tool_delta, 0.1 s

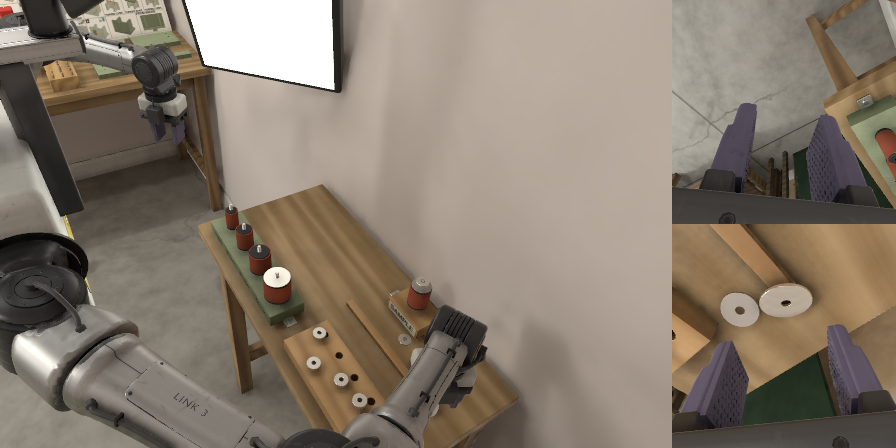R 210 768 415, 0 100 0, 100 0 2, 59. L -366 653 1007, 0 100 0, 97 0 -24, 39. Base. Camera 842, 4 67 74, 100 -6 0

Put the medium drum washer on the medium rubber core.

R497505511499500497500 L500500500 B500500500
